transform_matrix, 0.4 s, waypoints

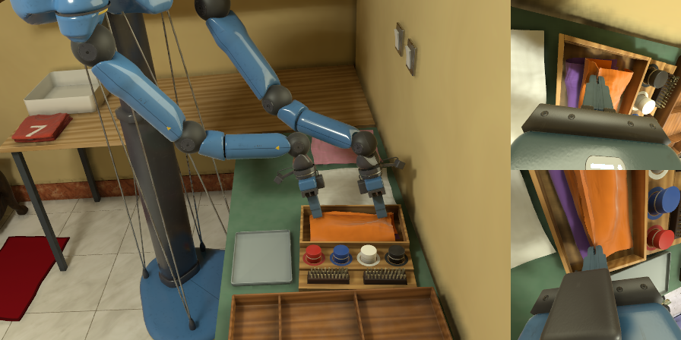R 547 121 840, 36 -9 -93, 58 -76 30, 2. L 702 237 839, 36 -7 -93, 59 -76 28, 2. Base. Camera 1301 -835 1798, -61 58 -54, 73 68 -9
right matrix: 0.731 0.577 0.364 0.547 0.643 -0.761 -0.086 0.121 0.227 0.297 -0.927 0.840; gripper: 0.002
left matrix: 0.725 0.589 0.355 0.702 0.650 -0.756 -0.074 0.237 0.225 0.285 -0.932 0.839; gripper: 0.002
base: 0.000 0.000 0.000

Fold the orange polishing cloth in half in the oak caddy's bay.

right matrix: 0.734 0.584 0.345 0.540 0.640 -0.766 -0.064 0.130 0.227 0.267 -0.936 0.825; gripper: 0.000
left matrix: 0.728 0.592 0.344 0.695 0.645 -0.762 -0.053 0.246 0.231 0.261 -0.937 0.825; gripper: 0.000
base: 0.000 0.000 -0.001
